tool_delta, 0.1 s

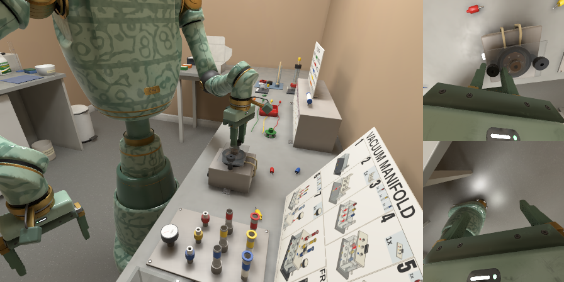R -326 446 319, 0 100 0, -71 0 -70, 110. L 93 367 667, 1 100 0, -64 0 -77, 33. Base. Camera 1282, 1 48 88, 100 -2 0

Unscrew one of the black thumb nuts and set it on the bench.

R500500500 L500500500500500558500 B500500500
